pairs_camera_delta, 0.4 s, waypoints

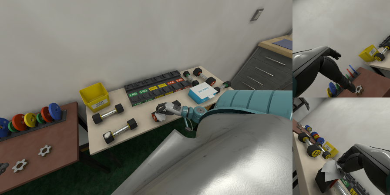R 74 85 648, -66 27 70, -66 -66 -37, 0, tips 12 43 124, 22 49 125, 4 52 128. L -445 275 339, -10 -12 99, 9 99 13, 96, tips 15 12 123, 21 -106 124, 4 -106 125. Base. Head -43 49. Camera 622, 0 -66 -75

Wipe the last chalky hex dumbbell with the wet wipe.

R: position x=+9 y=-1 z=+7 rotation rx=-0.2 ry=+0.2 rz=-0.1 thumb thumb_x=+7 thumb_y=+31 thumb_z=-16 index index_x=-5 index_y=-24 index_z=-13 middle middle_x=+1 middle_y=-17 middle_z=-10 | L: position x=+1 y=-1 z=+0 rotation rx=-0.1 ry=+0.0 rz=+0.0 | base forward=+0 left=+0 turn_left=+0.0
